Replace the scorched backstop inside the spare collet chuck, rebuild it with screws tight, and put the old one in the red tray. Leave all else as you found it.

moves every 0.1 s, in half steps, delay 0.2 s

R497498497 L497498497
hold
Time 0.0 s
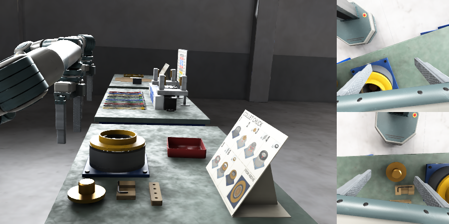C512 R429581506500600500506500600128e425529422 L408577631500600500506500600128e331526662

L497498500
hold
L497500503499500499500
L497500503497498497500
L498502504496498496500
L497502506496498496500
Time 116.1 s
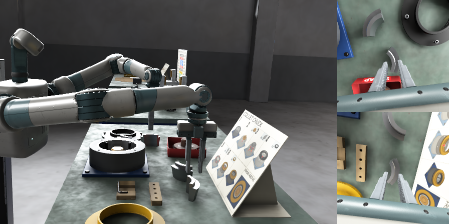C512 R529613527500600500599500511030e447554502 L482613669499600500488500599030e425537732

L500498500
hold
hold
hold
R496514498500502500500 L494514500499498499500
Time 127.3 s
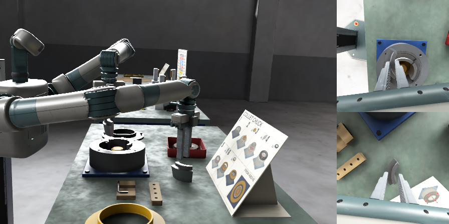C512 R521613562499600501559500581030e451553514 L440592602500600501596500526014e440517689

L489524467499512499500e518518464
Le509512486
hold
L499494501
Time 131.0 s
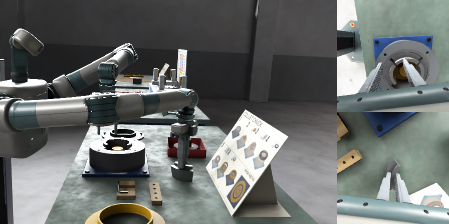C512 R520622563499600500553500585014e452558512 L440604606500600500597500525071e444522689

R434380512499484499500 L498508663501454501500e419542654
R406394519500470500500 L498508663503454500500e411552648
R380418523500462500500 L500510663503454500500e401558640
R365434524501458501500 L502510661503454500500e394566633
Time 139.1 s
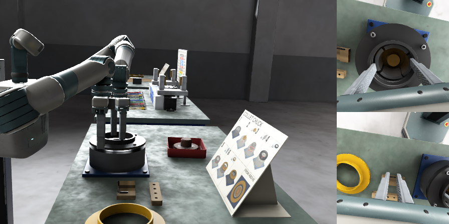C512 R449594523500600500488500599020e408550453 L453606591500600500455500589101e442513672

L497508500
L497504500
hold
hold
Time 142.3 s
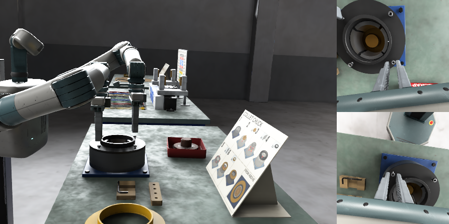C512 R437602572500600500488500599020e437540488 L468602612500600500479500598020e442520691

R499522499499396501500 L497520500500396500500
R499520499500388500500e520552504 L499520501500388500500e488472481
R499518499500386500500e517548504 L499518501500386500500e485468478
R499516501500386500500e514544503 L497514500500386500500e483466475
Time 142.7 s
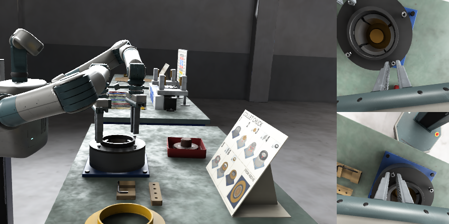C512 R437605572500600500456500590020e438544488 L468605612500600500447500585020e441518690

R497512500500386500500e515544505 L497512500499386499500e481466474
R499508501500392500500e514540506 L497508500499394499500e481466474
R499504501500424500500 L499504501500424500500
R499502501499460499480 L499500501500460500480
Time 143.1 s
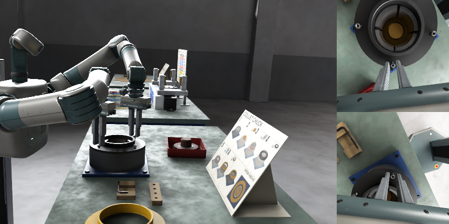C512 R437608572500600500409500542020e441552489 L468608611500600500406500533020e438512686

hold
hold
hold
R496498501500508500500 L496498501500508500500
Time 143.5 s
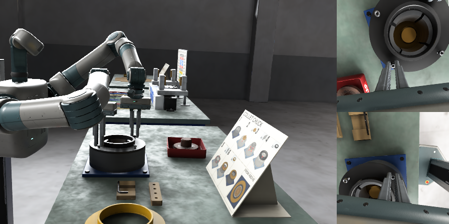C512 R438608572500600499400500510011e442555489 L468609611500600500400500500012e436508683

R496498501500550500500 L496498501500550500500
R496498501500598500500e490476493 L496498501500598500500
R497498500500634500500 L497500503500634500500e533556527
R497498500500648500500 L499500501500646500500
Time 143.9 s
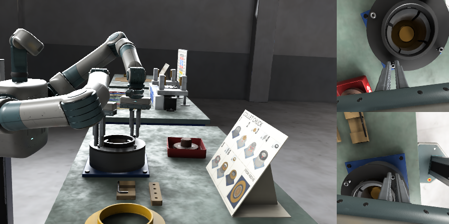C512 R438608572500600499403500525011e442554489 L468608611500600500401500515012e436509684

R497498500500650500500e483458494 L499500501500650500500e532558523
R497498500500650500500 L499498501500650500500
R497498500500650500500e482456495 L497498500500650500500e529554517
R497498500500652500500 L497498500500650500500
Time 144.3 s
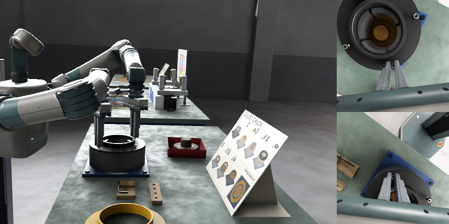C512 R437608572500600499455500589011e440547488 L468609612500600500447500585012e441518689

R497498500500652500500e482456498 L497500500501652501500e525550510
R497498500500652500500 L497500500501652501500
R499498499500652500500e479454501 L497500500500652500500e521546505
R499498499499652499500 L497498500500652500500
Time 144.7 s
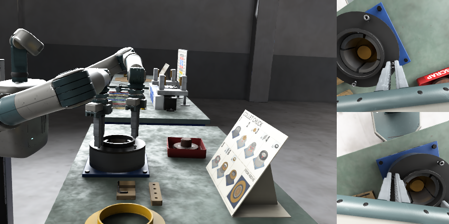C512 R437608572499600500542500591011e436540488 L468609612500600500533500594012e446527693

R497498497499652499500e477450505 L496498501500650500500
R497498497499650499500 L496500501500650500500
R497498497500648500500e477452508 L496500501500648500500e514542501
R496498498500646500500 L496500501500646500500
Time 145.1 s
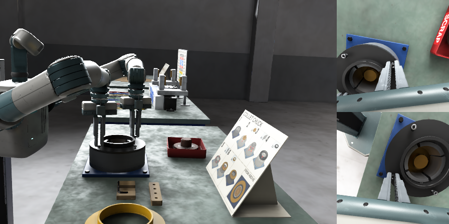C512 R438609572500600500597500524011e433531488 L469609612500600500594500533012e449535694

R496498498500644500500e474448516 L494498500501646501500
R496498498499644501500 L496498501503644500500e514536498
R496498498499644501500 L496498501503644500500
R496498498499644501500 L494500500500644500500e511534498
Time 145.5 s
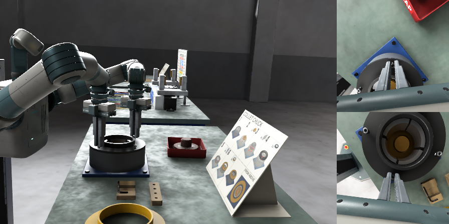C512 R438609572500600501581501441011e428523490 L469609612500600500586500449012e451542695

R496498498499644501500 L496500501500644500500
R496498498499644501500e469444528 L496500501501644501500
R496498498497644500500 L496498501501644501500
R496498498497644500500 L496500501501644501500e510532496
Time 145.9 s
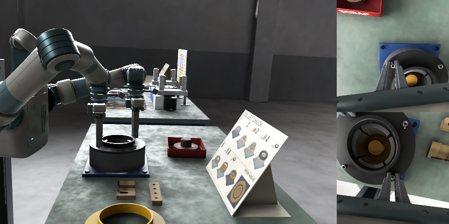C512 R438609572500600501509501400011e423514493 L469609612501600500519500402012e453547695

R496498498497618500500 L496500501501620501500
R496498498499574501500 L496500501501574501500
hold
hold
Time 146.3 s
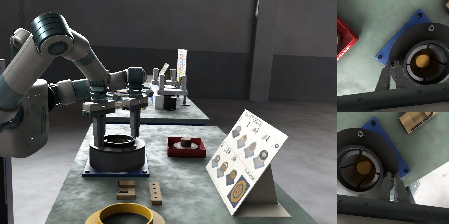C512 R438609572500600500436501423011e417504498 L469609612501600501444502417012e455552694

hold
L494498500
R496498501500492500510 L494498500500492500510
R496498501500452500500 L494498500500452500508
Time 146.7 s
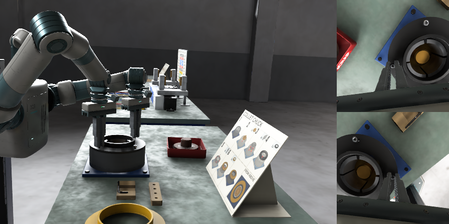C512 R438609572500600500430500428011e416502499 L469609612500600500438501422012e455553694

R496498501500406500500 L496498498500406500500e494480503
R499500499500374500500e537556469 L499498499500372500500
R501500499500360500500 L500498500500360500500
R500500500500358500500 L500498500500358500500
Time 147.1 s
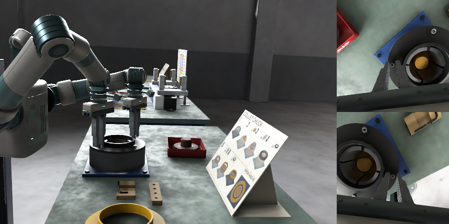C512 R437608572500600500457500410021e418505497 L468609612500600500466500406020e454552694

R497498500500356500500e534560474 L499498501500356500500e492472500
R497498500500356500500 L497498500500356500500
R497498500500356500500e529554481 L497498500500356500500
R499500501500356500500 L497498500500356500500
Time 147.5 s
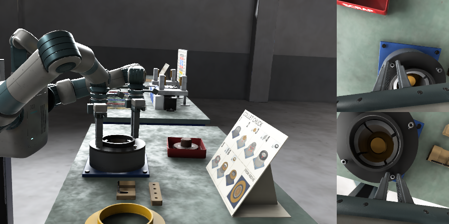C512 R437609572500600500539500408021e424515492 L468609612500600500548501412020e453547695

R499500501500358500500e527554486 L497498500500356500500e489464497
R499500501500358500500 L499498501501356499500
R497498500501356501500e525552488 L497498500501356499500
R497498500501356501500 L497498500500356500500
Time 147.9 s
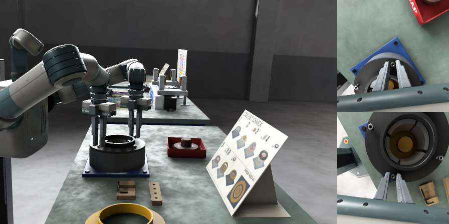C512 R437609572500600500595500469021e429524490 L468609612500600500598501478020e451541695

R499498499500356500500e523548492 L497498500500358500500e486464494
R500500500500356500500 L499498501500358500500
R499500501500356500500e521546499 L499498501500356500500
R497500500500356500500 L500498500499356499500e483460491
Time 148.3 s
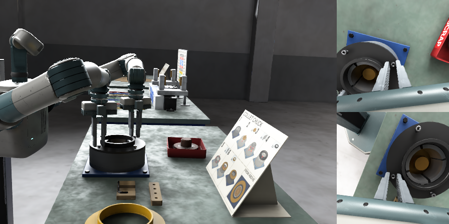C512 R438609572500600500586500551021e433533488 L468609612499600500581500559020e449534694

R497498500500358500500 L497498500500356500500
R497498500499358499500 L497496500500356500500e481456485
R499498501500356500500 L497496500500356500500
R499500501500356500500e518544505 L500498500500356500500e480454481
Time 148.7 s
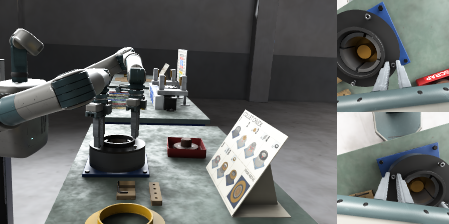C512 R437608572500600500518500598021e436540487 L468609612500600500509500600020e446527692

R499500501500356500500 L499498501500356500500
R497500500499356499500 L500498500500358500500
R497500500499364499500e514542506 L497498500500364500500e476454474
R499498501500404500500 L497498500499404499500
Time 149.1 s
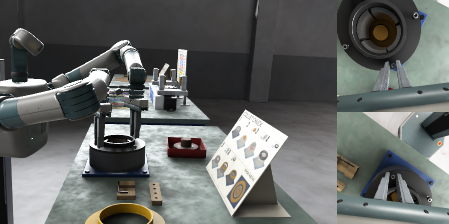C512 R437609572500600500438500578021e440548488 L468609612499600500430500572020e442519689

R500498500500458500479 L497498500500458497480
R497498500500532500500 L499498501500534500500
R497498500499594499500e490472495 L499498501500594500500
R497498500500632500500 L499498501500632500500
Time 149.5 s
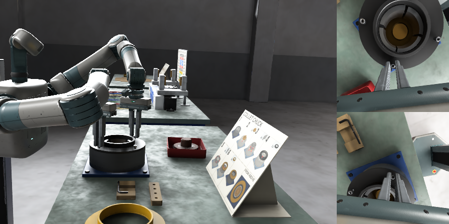C512 R437609572500600500408500539011e441553489 L468609611500600500405500530012e438512686

R497498500500648500500e483456494 L500498500500646500500e529554522
R497498500500650500500 L500498500500652500500
R499498499500652500500e483454496 L500498500500652500500e526552517
R499498499500652500500 L501498499499652499500
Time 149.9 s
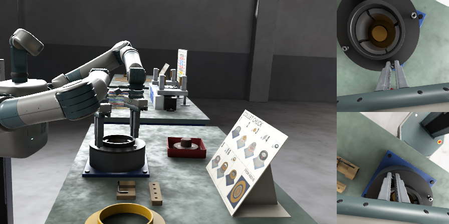C512 R437609572500600500459500591011e439548488 L468609612499600500450500587012e442520690

R499498499500652500500e482454501 L501498499497652500500e524550514
R499498499500652500500 L503498497497652500500
R499498499500650500500e479452503 L502498496499652499500
R499498499500650500500 L502498496499652499500e518546505
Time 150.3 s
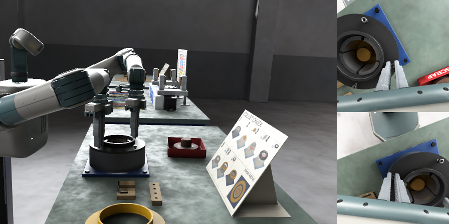C512 R437609572500600500546500589011e436540488 L468609612499600500536500593012e446528693

R499498499500650500500 L500498494499652499500
R499498499500650500500e480454508 L500498494497650500500e517542504
R499498499500648500500 L499498493497648500500
R497498497500646500500e477450510 L499498493497646500500
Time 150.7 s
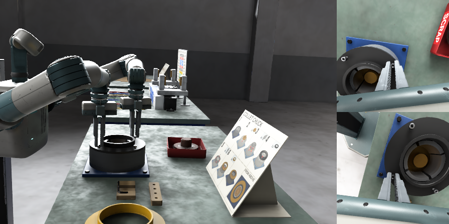C512 R438609572500600500598500520011e433532488 L468609613500600501595500530012e449535694

R497498497500644500500 L497498494497646500500
R497498497500644500500e474448516 L496498493499646501500e513538499
R497498497500644500500 L496498493499646501500e511536500
R497498497500644500500 L495498494499646501500e510532499
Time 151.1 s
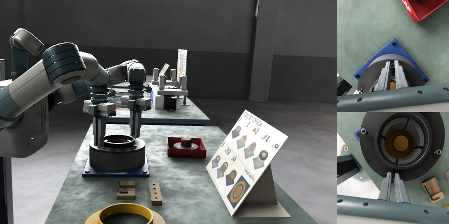C512 R438609572500600501579501438011e429523489 L469609612500600501585500447012e452542695

R496498498499644499500 L495498494499646501500e511536498
R496498498497644500500 L495498494499646501500e511536498
R496498498499644501500 L493498495499646501500e510536499
R496498498499644501500 L494498497499646501500e510536499
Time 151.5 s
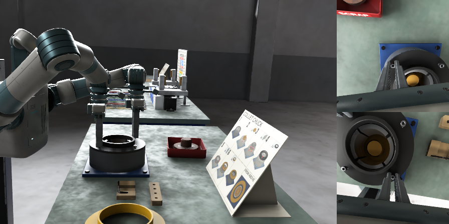C512 R438609572500600501505501400011e423514493 L469609612501600501516501401012e453547695

R496498498500644500500 L494498497499646501500
R496498498499622499500 L494498497499624501500
R496498498499578499500 L494498500499578501500
hold
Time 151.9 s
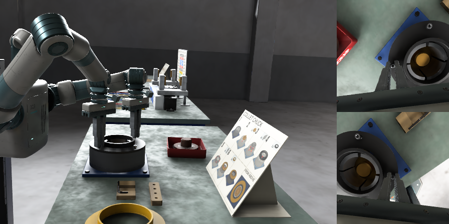C512 R438609572500600501428501430011e417504498 L469609612501600500436501423012e455553694

hold
R497498500 L494498500501504501500
hold
hold
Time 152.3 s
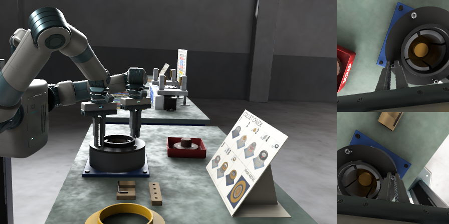C512 R438609572501600500413501450011e414499501 L469609612501600499420500441012e455555695

R497498500500450500510 L496498501501452501510e497486500
R497498500499402501500 L496498501501402501508
R497498500500366500500e541562462 L494498500501366501500
R499500499500356500500 L499498499500356500500
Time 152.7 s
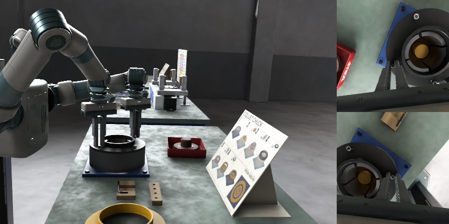C512 R438609572501600500422501438021e415500501 L469609612500600500428500431022e455555694

R500500500500354500500 L499500499500354500500e493472498
R499500501500352500500e537562472 L499498501500352500500
R499498501500352500500 L499498501500352500500
R497498500500354500500 L497496500500352500500e490468501
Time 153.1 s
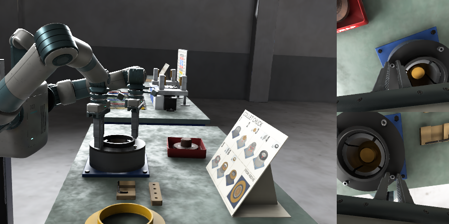C512 R438609572500600500494500400021e422510495 L469609612500600500504500400020e454550695

R497498500500354500500 L497498500500352500500
R497500500500354500500e529556484 L497498500501354499500
R499500501500352500500 L497500500500354500500
R499500501500352500500e526552490 L497498500500354500500e487464495
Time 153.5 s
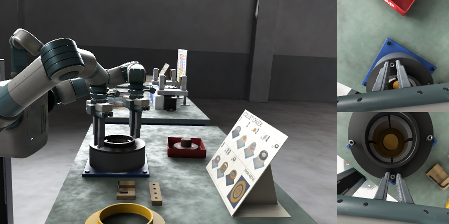C512 R437609572500600500573500431021e427520490 L469609612500600500579500439020e452544695

R499498501500354500500 L499498501500352500500
R497498500500354500500 L499496501500352500500
R499498499500354500500e526550495 L497496500500352500500e485462492
R499500499499352501500 L497498500500354500500
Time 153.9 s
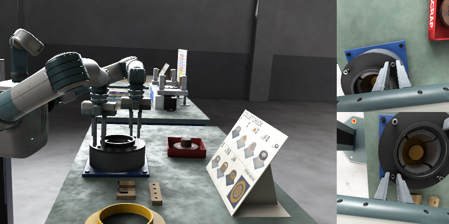C512 R437609572500600500599500512021e431529488 L468609612500600500598500521020e450538694

R499500501499352501500e523546501 L497498500500354500500
R499500501500352500500 L499498501500354500500e484460488
R499498501500354500500 L500498500500352500500
R497498500500354500500e520546504 L499496499500352500500
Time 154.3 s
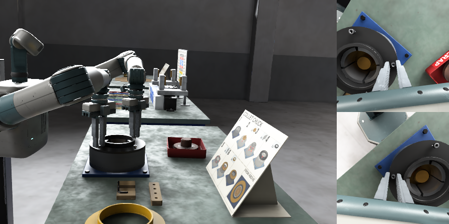C512 R438609572499600500555500584021e435537488 L468609612500600500547500588020e447531693

R497500500500354500500 L497498500500352500500
R497500500500352500500e517544504 L497498500500354500500e480454481
R499498501500352500500 L499498501500354500500
R499498501499360499500 L500498500500362500500
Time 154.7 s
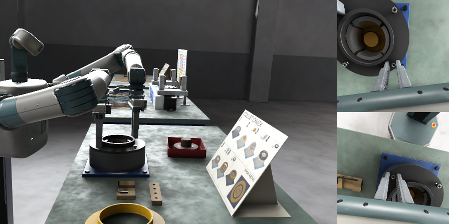C512 R438609572499600500471500596021e438545488 L469609612500600500462500592020e444524691

R499498499499402499500 L499498501499400499500e482466481
R499500499499456499479 L499498501499456499480
R497498500500532500500e494488497 L497498500500532500500
R499498501500594500500 L499498499500594500500
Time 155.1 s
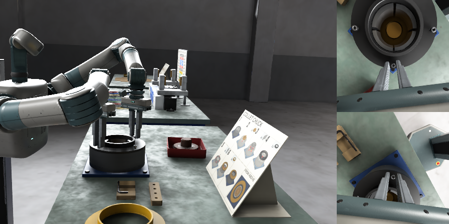C512 R438609572500600500415500553020e441552489 L469609612500600500410500544018e440516688

R499498501500634500500e485458495 L499498499500632500500
R500500500500648500500 L499498499499648499500e527554521
R500500500500650500500 L501498499499652499500
R499500499500650500500e483458496 L500498497497654500500e525552515
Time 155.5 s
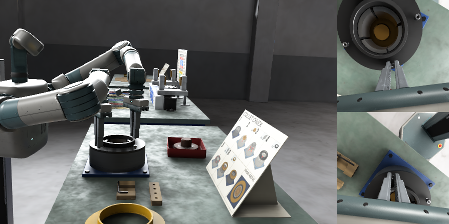C512 R437609572500600500452500588011e440549488 L468609612499600500443499582012e442520689

R499500499499652499500 L500498497499654501500
R499500499499652499500e482454501 L500498497499654501500
R499500499499652499500 L500498497497654500500
R499500499500650500500e479454501 L500498497497652500500e518546508
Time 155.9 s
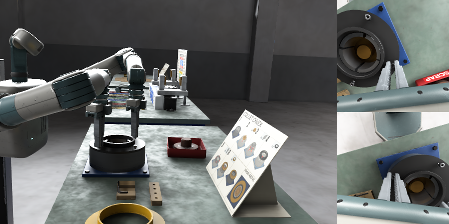C512 R437609572499600500539500592011e437541488 L468609612499600501529500596012e446528692

R499500499500648500500 L502498496497650500500
R499500499500646500500 L500498494499648499500
R499500499500646500500e479454506 L500498494499648499500e515540502
R497498497499644499500 L499498496497646500500
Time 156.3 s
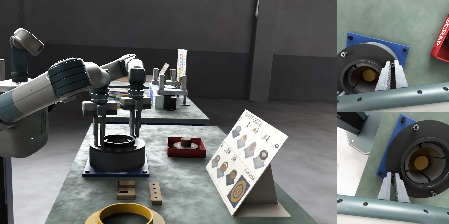C512 R438609572499600500596501528011e433533488 L468609612499600501592500538012e449535694

R497500497499644499500 L499498496497646500500
R497500497499644499500e475450515 L499498496497646500500e513538502
R497500497500644500500 L499498496499646501500
R497500497500644500500e472446520 L497498494499646501500
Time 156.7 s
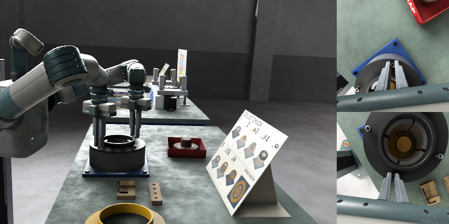C512 R438609572500600501584500446011e429525489 L469609612500600501589500455012e451542695

R497500497500644500500 L497498494499646501500
R497500497499644501500 L496498496497646500500e510534499
R496500498499644501500 L496498496497646500500
R496500498499644501500e469442537 L497498497497646500500e507530499
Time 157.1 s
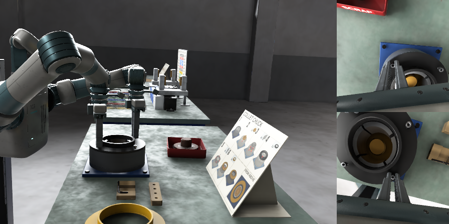C512 R438609572500600501514501401011e424516492 L469609612500600501525501403012e453548694

R496500498499644499500 L497498497499646501500
R496500498497644500500 L497498497499646501500
R496500498497626500500 L497498497499630501500e507528496
R497498500499582501500 L497498497499586501500
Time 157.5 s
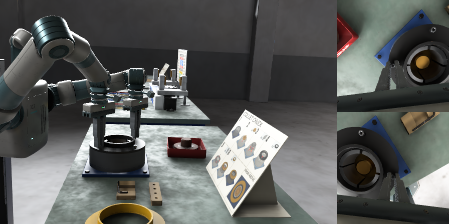C512 R438609572500600501435501424011e419506497 L469609612500600500443501418012e455552694

R497498500500540500500
R497498500500512500500
hold
hold
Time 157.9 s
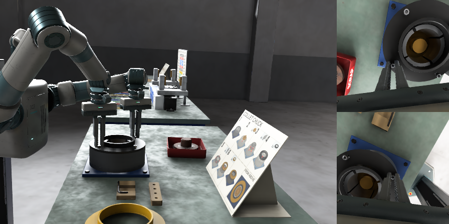C512 R438609572500600500407500462011e414499502 L469609612500600500412500453012e455556694

R497498500500450500510 L499498499499452499510
R497498500500402500500e532542470 L499498499499404499508
R497498500500366500500 L497498500500366500500
R499500499500356500500 L497498500500356500500e493472501
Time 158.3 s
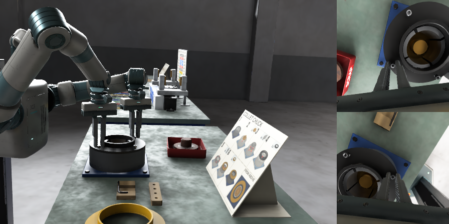C512 R437609572500600500413500450021e414499502 L469609612500600500419500442022e455555694

R500500500500354500500 L497498500500354500500
R500500500500354500500e538564468 L499498501500354500500
R497498500500354500500 L497498500500352500500
R497498500500352500500 L499498501500352500500e492468500
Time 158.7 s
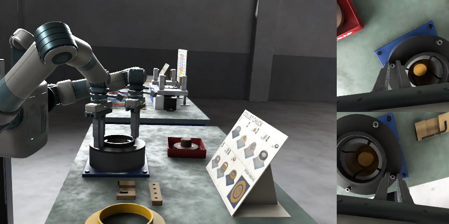C512 R438609572500600500480500402021e421509495 L469609612500600500489500401020e454551695

R497500500500352500500 L497498500500352500500
R500500500500352500500e529556481 L497498500500354500500
R497500500500354500500 L497498500500354500500e490468495
R499498501500354500500 L499498501500354500500
